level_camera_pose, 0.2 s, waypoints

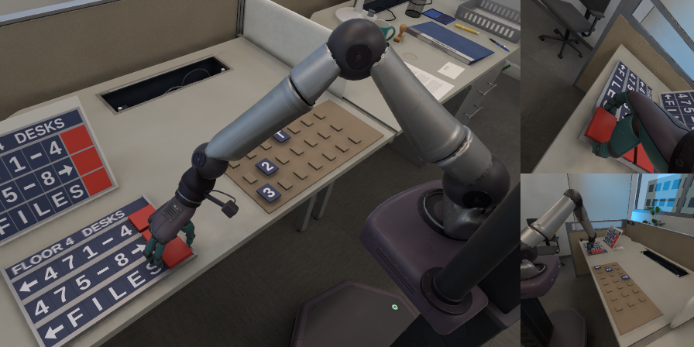R -120 765 473, 0 100 0, -73 0 -68, 70, tips 15 4 125, 24 89 125, 6 89 126, -10 41 59, -22 41 53. Base. Camera 794, 7 72 69, 99 -10 0
R470691368500600500427500432070t500500500i500500500m500500500r500500500l500500500 B500500500

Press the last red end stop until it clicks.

R470691368500600500427500432069t500501500m500499500r500499505l500500503
